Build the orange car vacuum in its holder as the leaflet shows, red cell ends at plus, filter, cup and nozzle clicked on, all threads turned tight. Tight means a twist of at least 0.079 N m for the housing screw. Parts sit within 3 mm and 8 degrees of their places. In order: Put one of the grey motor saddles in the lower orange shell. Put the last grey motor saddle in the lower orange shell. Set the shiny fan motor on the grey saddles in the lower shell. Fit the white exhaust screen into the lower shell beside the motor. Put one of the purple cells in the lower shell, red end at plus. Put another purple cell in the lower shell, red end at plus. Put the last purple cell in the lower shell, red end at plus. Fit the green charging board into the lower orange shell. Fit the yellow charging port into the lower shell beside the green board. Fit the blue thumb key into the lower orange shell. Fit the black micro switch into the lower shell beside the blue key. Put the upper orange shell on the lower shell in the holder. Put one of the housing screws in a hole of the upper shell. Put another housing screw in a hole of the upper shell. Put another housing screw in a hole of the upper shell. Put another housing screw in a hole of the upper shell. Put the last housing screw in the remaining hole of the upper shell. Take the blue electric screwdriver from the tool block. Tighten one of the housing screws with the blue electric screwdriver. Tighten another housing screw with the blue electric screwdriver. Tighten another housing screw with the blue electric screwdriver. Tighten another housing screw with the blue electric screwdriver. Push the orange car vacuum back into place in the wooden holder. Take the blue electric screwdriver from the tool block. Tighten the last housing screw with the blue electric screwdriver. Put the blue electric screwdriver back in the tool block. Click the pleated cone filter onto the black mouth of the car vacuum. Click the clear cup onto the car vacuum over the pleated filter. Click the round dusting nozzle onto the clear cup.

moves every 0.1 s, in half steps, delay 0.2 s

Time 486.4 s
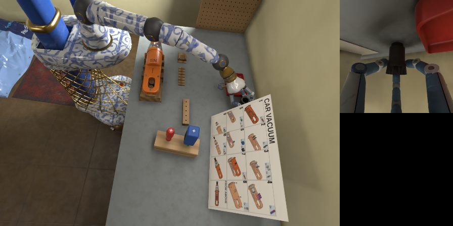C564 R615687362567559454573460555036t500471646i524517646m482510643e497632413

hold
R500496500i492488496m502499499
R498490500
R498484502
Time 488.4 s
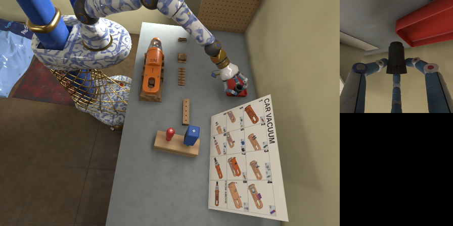C564 R603678377568558455572459556036t500471647i526515647m484510643e494604427

R444504561
R440506571
R433508584
R440508577498502500500
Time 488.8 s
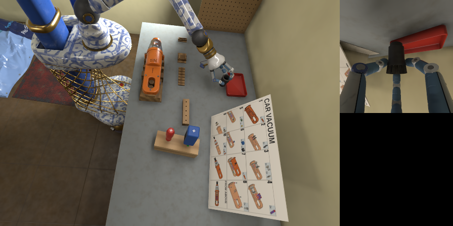C564 R589679391567559455573460556036t500471647i526515647m484510643e493601461

R452510560
R468518540
R483522524
R493518511
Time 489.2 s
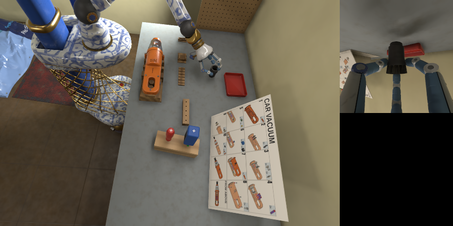C564 R577680406567558454573460555036t500471647i526515647m484510643e485604483

R498512504
R498506500
hold
R500500500
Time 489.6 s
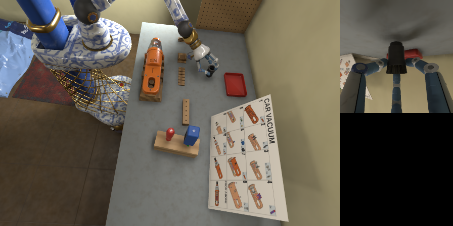C564 R576684408567558454573460555036t500471647i526515647m484510643e484607488

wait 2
R500504500
R500510498500500498500
R500514498
R500516500502500498500
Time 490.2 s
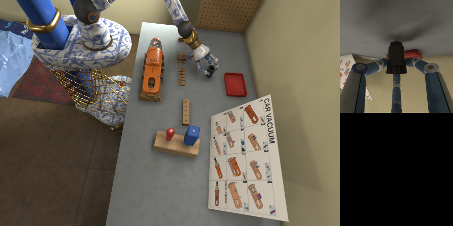C564 R576684408567558454573460555036t500471647i526515647m484510643e484608488

R500514500
R500510500
hold
hold
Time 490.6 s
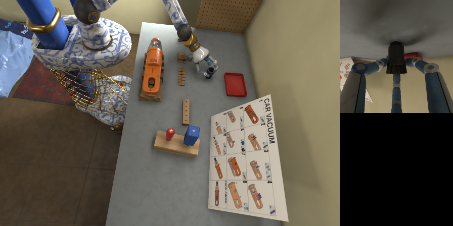C564 R576687408568558454573459555036t500471647i526515647m484510643e485612490

Rt500507498i493492497
R500504500t500502499i498497499
Rt500499500i501500500m499500500
Rt500498500i502500500m499501500
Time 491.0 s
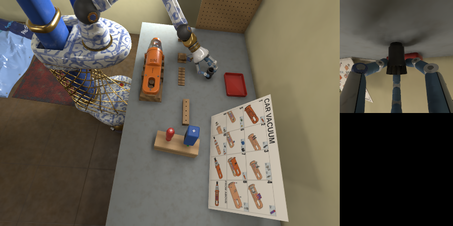C564 R576688408568558454573459555036t500471646i525516647m483511643e485612490

Rt500498500i502500500m498501500
Rt500498500i503501500m498501500
Rt500495500i505502500m493504501
Rt500491500i508504500m485508502
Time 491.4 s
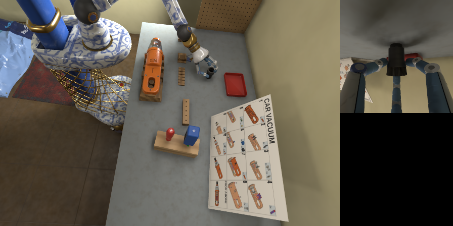C564 R576688408568558454573459555041t500469647i527517647m481512644e485613490

Rt500493500i506503500m486508502
Rm490505502
Rm496502501
hold
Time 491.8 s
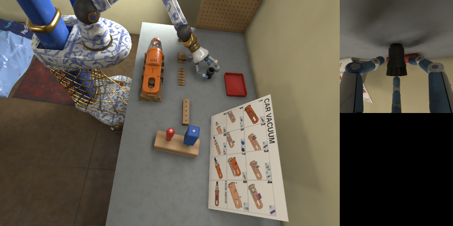C564 R576688408568558454573459555061t500461647i534520647m468519646e485613490

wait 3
R498496500
R494492503
R491486507e489492511
R487480508
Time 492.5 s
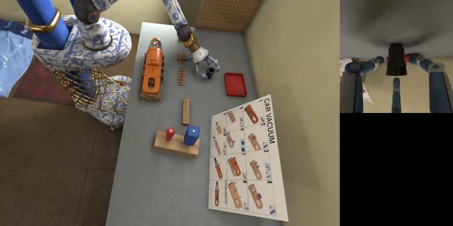C564 R576688408568558454573459555063t500461647i534520647m466520646e485612490

R489480507
R491486507
R494492505
R498496500
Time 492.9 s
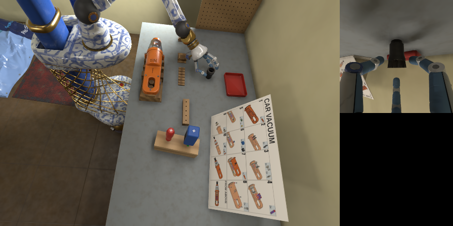C564 R573684409568558454573459555063t500461647i534520647m466520646e483610492

hold
hold
R491486505494498505500t500502500i498498500m502499500
R485470508487494512500t500507499i492495498m508495499
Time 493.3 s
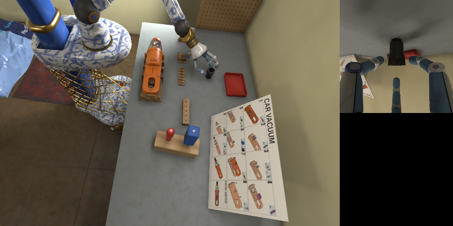C564 R572683410568558454573459555063t500461647i534520647m466520646e482608492

R490456497473488527500t500502500i498499500m501499500
R500448484461482543500
R510440479455478547500e481362347
R514430480457476547500e481392345
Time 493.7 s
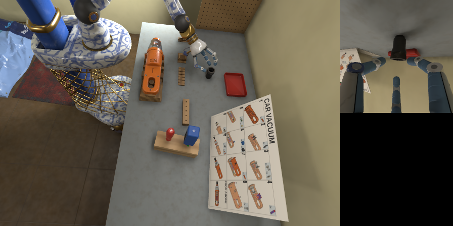C564 R570678410564559451573473563053t500465646i530517646m470517646e479600490

R512432483466476552500t500499500i501500500e483434367
R510444483476474559500
R509464487503474558500
R508488495528478553500
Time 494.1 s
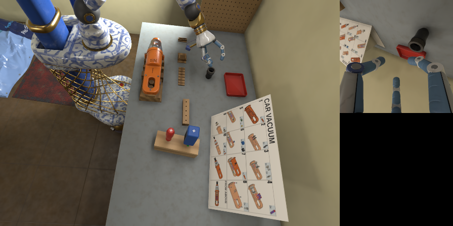C564 R572664406551563441562521576059t500463647i532519647m467519646e476578460

R506508501547484543500
R505522508558490536500
R505534508564492531500
R507546507561494527500
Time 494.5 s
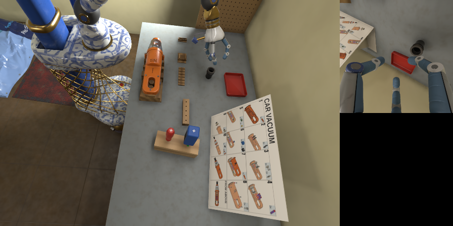C564 R573660405530586459539528588059t500462647i533519647m467519646e478578438

R507550505544496519500
R506550503523498509500
R502538504
R502522502
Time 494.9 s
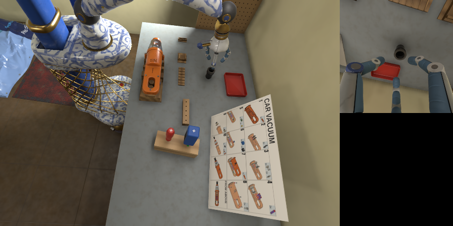C564 R574668407512599498532498595059t500462647i533519647m467519646e486593422

R500510502502502500500
hold
R500502500500500500500
R500500500
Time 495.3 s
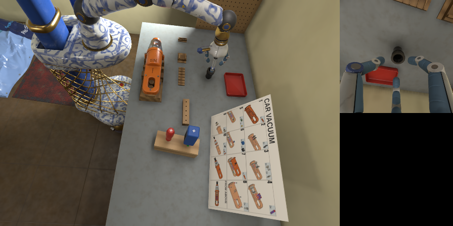C564 R574673408510599502532495595059t500462647i533519647m467519646e488597420

hold
hold
R500510502
R500522504
R501538506
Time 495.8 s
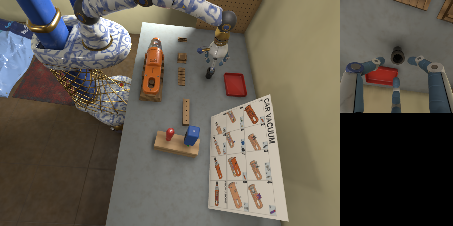C564 R574674408510599502532495595059t500462647i533519647m467519646e488597420

R503548506
R504546504
R504536502
R502522500500500500500
